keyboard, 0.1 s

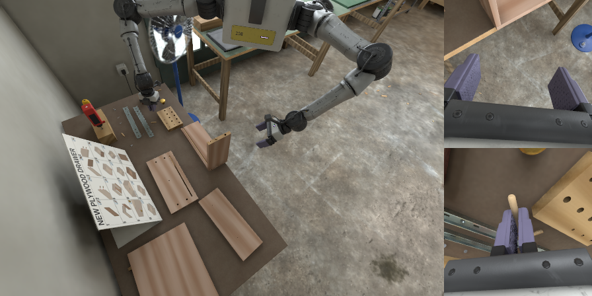R -350 877 807, 1 100 -7, 99 -2 -17, 6. L 214 765 551, -75 67 1, 9 9 99, 94. Base. Camera 1700, 4 85 53, 100 -5 0

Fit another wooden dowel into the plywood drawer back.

R> d15 r11 s13 k6 q1 l1 x6
